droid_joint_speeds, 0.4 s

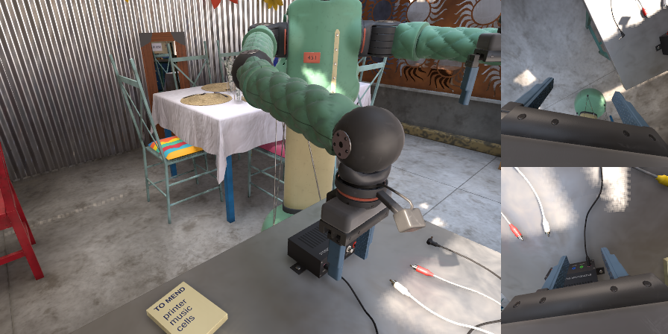R joints 85 3 -83 31 -98 89 -17, 1081 -30 64, -1 0 -100, 71 -71 -1, 61. L joints 86 48 -69 98 89 -108 50, 809 284 264, 0 0 -100, 0 -100 0, 110. Torso joints 641. Camera 1476 -138 417, -90 -11 -43, -11 99 -2

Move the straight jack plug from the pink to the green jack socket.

[-0.08, 0.17, -0.02, 0.28, -0.03, -0.06, 0.14, 0.78, 0.00, 0.00, 0.00, 0.00, 0.00, 0.00, 0.00, 0.00, 0.000]
